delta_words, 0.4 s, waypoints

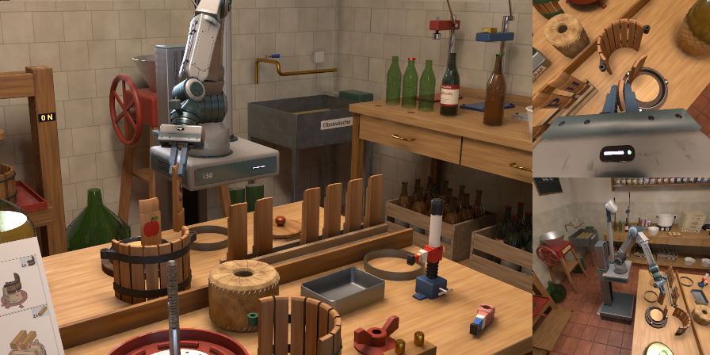R -224 442 1607, -9 78 -61, -99 -1 13, 12. Base. Camera 681, 0 27 96, 100 0 0

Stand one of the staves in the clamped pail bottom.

R left 21 down 24 near 25 cw 3 close 12 B500500500
